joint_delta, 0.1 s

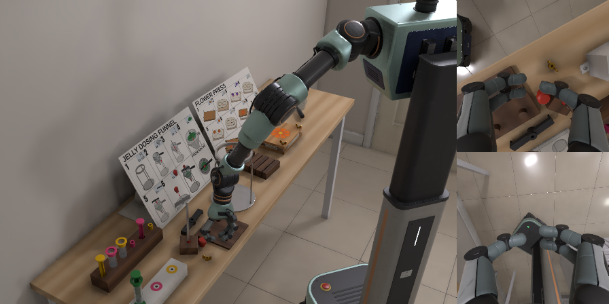R joints -31 42 111 37 -75 154, 271 -389 108, 1 2 -100, -76 -64 -2, 19, tips 0 -18 129, 12 17 130, -12 18 131. L joints -60 60 69 71 -30 -97, -14 677 48, -18 16 -97, -20 96 20, 18, tips 0 18 130, 12 -17 131, -12 -17 130. Torso joints 914. Base. Camera -1192 1030 1229, 79 -26 -56, -31 -95 1

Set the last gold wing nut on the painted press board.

Rt500500500i500500500m500500500 L530487392658521464501t500501500i500500500m500500500 B500500500
